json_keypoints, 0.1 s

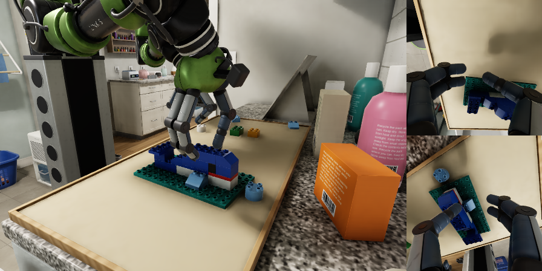R 616 -281 118, 0 0 -100, -36 -93 0, 43, tips 0 -31 145, 12 29 147, -12 30 146. L 472 -78 89, 0 0 -100, 100 -6 0, 24, tips 0 21 129, 12 -20 130, -12 -20 130. Base. Camera 789 -609 251, -45 84 -30, 88 47 0
{"right": {"points": [616.2, -281.1, 238.5, 627.5, -251.8, 118.4, 604.3, -310.9, 118.6], "thumb": [0.0, -31.0, 145.1], "index": [11.5, 29.3, 146.6], "middle": [-11.5, 29.9, 146.4]}, "left": {"points": [471.2, -78.0, 209.3, 493.7, -79.1, 89.3, 449.4, -76.6, 89.2], "thumb": [0.0, 21.2, 129.4], "index": [11.5, -20.4, 130.4], "middle": [-11.5, -20.2, 130.3]}, "base": [0.0, 0.0, 0.000]}

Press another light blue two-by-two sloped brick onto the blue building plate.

{"right": {"points": [616.3, -280.4, 238.7, 627.6, -251.1, 118.6, 604.4, -310.3, 118.8], "thumb": [0.0, -31.2, 145.1], "index": [11.5, 29.6, 146.7], "middle": [-11.5, 29.8, 146.3]}, "left": {"points": [471.1, -77.1, 209.3, 493.5, -78.5, 89.4, 449.6, -76.0, 89.3], "thumb": [0.0, 20.8, 129.5], "index": [11.5, -20.5, 130.5], "middle": [-11.5, -20.3, 130.2]}, "base": [0.0, -0.3, 0.000]}
